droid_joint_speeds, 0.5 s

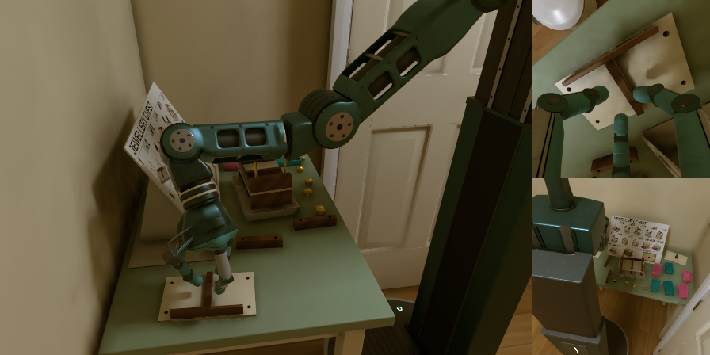R joints -5 44 50 39 -104 80, 577 115 843, 0 0 -100, 37 -93 0, 34, tips 0 -26 152, 22 13 152, -21 12 152. Torso joints 676. Base. Camera 592 627 1331, -19 -85 -49, -97 23 -1

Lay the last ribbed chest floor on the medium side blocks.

[0.00, 0.02, -0.18, -0.02, 0.14, -0.09, 0.77, 0.000, 0.000, 0.000, 0.000, 0.000, 0.000, 0.000, 0.000, 0.000, 0.000, 0.000, 0.000, 0.000]
